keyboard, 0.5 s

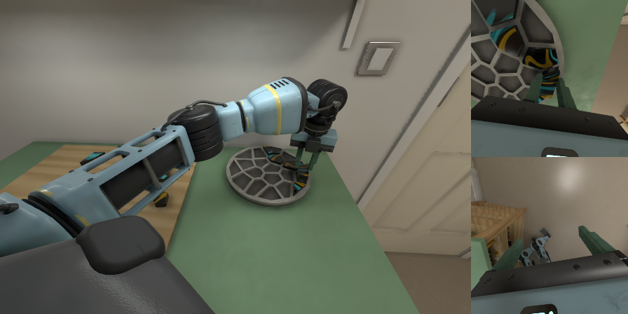R 459 279 -254, -1 100 0, 35 0 -94, 110. L 211 360 424, 0 100 0, 96 0 -29, 29. Base. Head 40 38. Camera 421, 0 61 79, 100 0 0

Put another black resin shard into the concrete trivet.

L> d1 f3 x10
